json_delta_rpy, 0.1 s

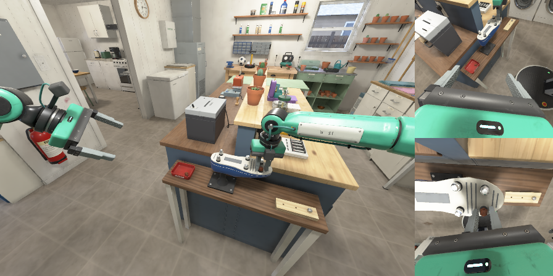R 593 -159 190, 0 0 -100, 0 -100 0, 25. L 470 324 373, 41 -64 -65, -91 -26 -32, 110. Base. Camera 143 11 619, 83 9 -55, 11 -99 0

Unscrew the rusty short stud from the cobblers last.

{"right": {"position": {"x": 0.6, "y": -0.1, "z": -0.1}, "rotation": {"roll": -0.1, "pitch": 0.2, "yaw": -11.1}}}
